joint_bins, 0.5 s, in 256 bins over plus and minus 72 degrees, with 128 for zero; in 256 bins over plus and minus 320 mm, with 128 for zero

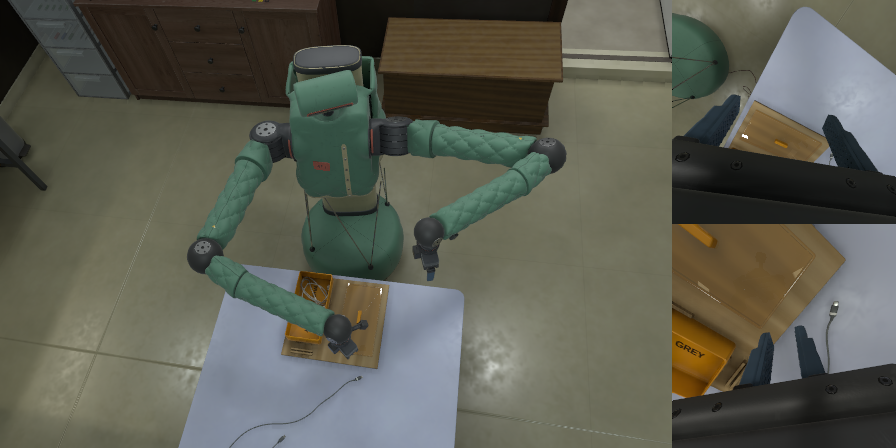R joints 98 20 -99 87 98 -84 -66, 830 49 104, -1 0 -100, 74 67 -1, 26. L joints 124 66 -106 123 -71 95 -24, 600 330 276, 0 0 -100, 99 17 0, 94. Torso joints 460. Base. Camera 1395 239 1889, -51 -11 -85, -3 99 -11

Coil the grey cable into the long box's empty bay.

121 115 125 102 126 132 147 67 133 127 122 128 129 126 213 249 128 128 128 128
